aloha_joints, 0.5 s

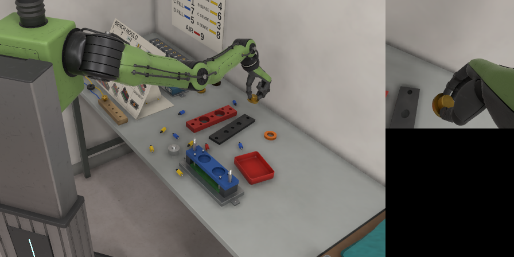R joints 52 28 38 -73 32, 622 -499 165, -16 11 -98, 58 -79 -19, 20, tips 15 29 124, 23 65 125, 6 64 124, -10 43 56. Torso joints 807. Base. Camera -833 -666 1085, 77 22 -60, 29 -96 2
[0.902, 0.496, 0.669, -1.273, 0.566, 0.21, 0.015, 0.029, 0.124, 0.023, 0.065, 0.125, 0.006, 0.064, 0.124, -0.010, 0.043, 0.056, 0.807, 0.000, 0.000, 0.000]

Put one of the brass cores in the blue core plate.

[0.893, 0.495, 0.692, -1.287, 0.569, 0.06, 0.017, 0.047, 0.119, 0.022, 0.055, 0.122, 0.006, 0.057, 0.121, -0.010, 0.042, 0.056, 0.807, -0.007, 0.000, -0.018]
